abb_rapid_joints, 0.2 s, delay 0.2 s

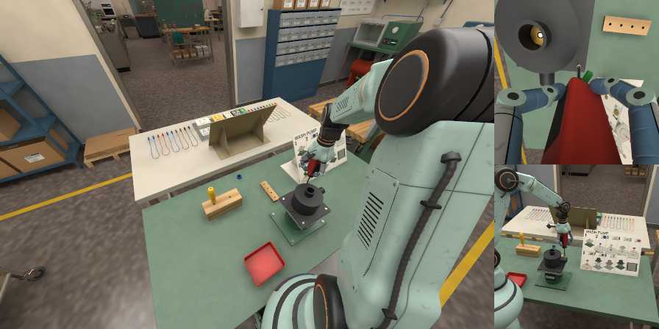R joints 29 17 109 2 50 -17, 395 -221 279, 1 -1 -100, 97 -23 1, 36, tips 0 -22 144, 25 12 145, -25 12 145. Torso joints 316. Base. Camera 43 186 790, 66 -22 -72, -31 -95 0
MoveAbsJ [29.2,16.9,108.8,2.2,49.8,-16.9], vmax, fine, tool0;
g_MoveTo 36.0;
Set_thumb [0.0,-22.3,143.5];
Set_index [25.3,11.7,144.9];
Set_middle [-25.3,11.8,145.1];
Set_torso [316.5];
Set_base [0.0,0.0,0.0];

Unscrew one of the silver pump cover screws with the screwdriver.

MoveAbsJ [29.0,17.9,108.9,2.1,49.2,-16.8], vmax, fine, tool0;
g_MoveTo 21.3;
Set_thumb [0.0,11.6,119.7];
Set_index [-20.7,-11.9,103.1];
Set_middle [20.9,-11.8,103.2];
